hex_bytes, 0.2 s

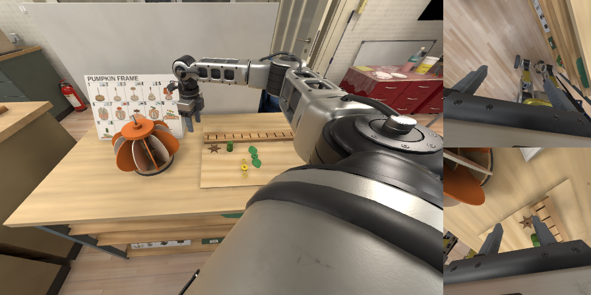R -110 356 489, 0 100 0, 30 0 95, 58. L -345 206 -106, 0 100 0, 67 0 74, 110. Base. Head -48 45. Camera 508, 0 71 71, 100 0 0

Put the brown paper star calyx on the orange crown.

66B8959267F6806C78790800800800800800800000800800800800800
